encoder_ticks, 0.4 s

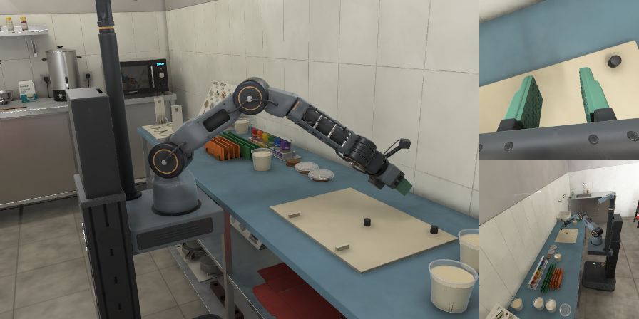R joints 35 48 76 65 23 97, 653 -340 929, 75 -10 -66, -13 -99 0, 46. Torso joints 466. Base. Camera -251 -1195 1390, 39 87 -30, 91 -42 -4
2451,2596,2917,2791,2310,3157,46,466,0,0,2048

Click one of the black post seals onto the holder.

2482,2767,2658,2706,2277,3309,46,466,0,0,2048
